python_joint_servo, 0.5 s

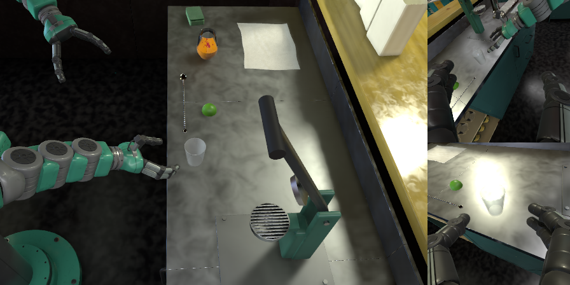R joints -38 6 28 28 31 -9 10, 721 95 1017, 76 43 -49, 48 -88 -3, 87, tips 0 -53 145, 12 51 147, -12 51 147. L joints 37 -1 27 30 11 19 -20, 480 298 1167, 61 -65 -45, -79 -53 -31, 126, tips 0 75 145, 12 -74 147, -12 -74 147. Camera 818 -505 1885, 4 60 -80, 100 1 5
right.servo_j([-0.657, 0.110, 0.493, 0.491, 0.536, -0.149, 0.180])
right.gripper.move(0.087)
right.move_thumb(0.000, -0.053, 0.145)
right.move_index(0.012, 0.051, 0.147)
right.move_middle(-0.012, 0.051, 0.147)
left.servo_j([0.654, -0.019, 0.466, 0.517, 0.193, 0.338, -0.349])
left.gripper.move(0.126)
left.move_thumb(0.000, 0.075, 0.145)
left.move_index(0.012, -0.074, 0.147)
left.move_middle(-0.012, -0.074, 0.147)

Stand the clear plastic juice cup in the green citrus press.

right.servo_j([-0.767, 0.129, 0.491, 0.467, 0.551, -0.173, 0.217])
right.gripper.move(0.088)
right.move_thumb(0.000, -0.053, 0.146)
right.move_index(0.012, 0.052, 0.147)
right.move_middle(-0.012, 0.052, 0.147)
